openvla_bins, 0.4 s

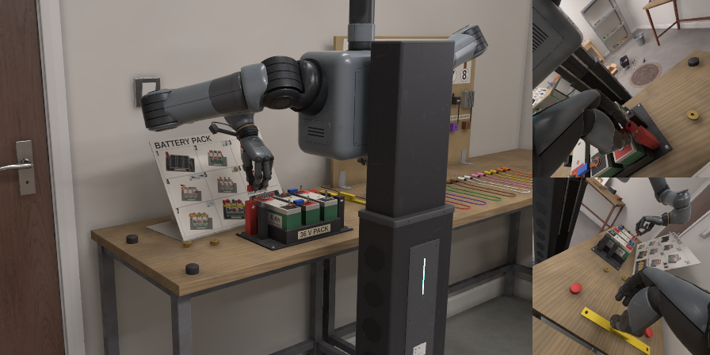R 349 -57 2033, 1 97 22, -80 14 -58, 26, tips 16 26 123, 25 68 124, 6 68 125, -13 41 66. L -31 20 1707, 0 98 22, -61 -18 77, 8, tips 17 -33 124, 24 -58 125, 6 -58 124, -14 -43 56. Base. Camera 538, 0 -98 -22

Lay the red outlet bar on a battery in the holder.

128 128 128 128 128 128 67 128 128 128 128 128 128 128 128 128 128 128 128 129 129 129 128 128 128 0 128 128 128 128 128 128 128 128 128 128 128 128 128 128 128
